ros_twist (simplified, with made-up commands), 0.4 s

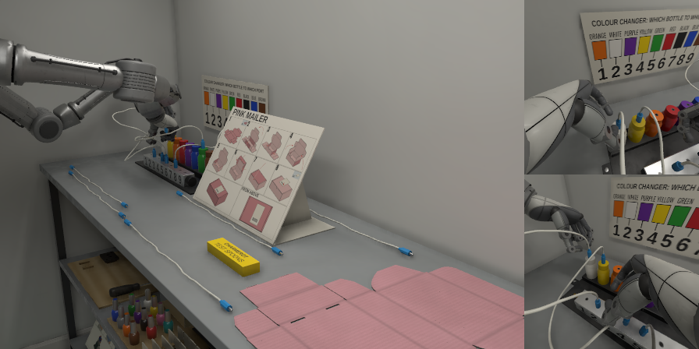R 696 155 955, -10 50 -86, 98 21 1, 11, tips 17 31 122, 18 69 123, 7 48 78, -11 43 71. L 778 289 985, 0 -52 -86, -100 0 0, 11, tips 17 -32 122, 18 -70 123, 7 -47 79, -11 -44 71. Base. Camera -3 -1570 1361, 53 80 -28, 83 -55 -1

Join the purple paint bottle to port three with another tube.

right_twist: {linear: {x: 0.007, y: -0.071, z: 0.213}, angular: {x: -0.22, y: -0.03, z: -0.05}}
right_gripper: {position: 0.011}
right_thumb: {thumb_x: 0.000, thumb_y: 0.000, thumb_z: 0.000}
right_index: {index_x: 0.000, index_y: 0.000, index_z: 0.000}
right_middle: {middle_x: 0.000, middle_y: 0.000, middle_z: 0.004}
right_ring: {ring_x: 0.000, ring_y: 0.000, ring_z: 0.000}
left_twist: {linear: {x: -0.008, y: 0.029, z: 0.117}, angular: {x: 0.24, y: -0.12, z: 0.03}}
left_gripper: {position: 0.010}
left_thumb: {thumb_x: 0.000, thumb_y: 0.000, thumb_z: 0.000}
left_index: {index_x: 0.000, index_y: 0.000, index_z: 0.000}
left_middle: {middle_x: 0.000, middle_y: 0.000, middle_z: 0.000}
left_ring: {ring_x: 0.000, ring_y: 0.000, ring_z: 0.000}
cmd_vel: {linear: {x: 0.000, y: 0.000}, angular: {z: 0.000}}
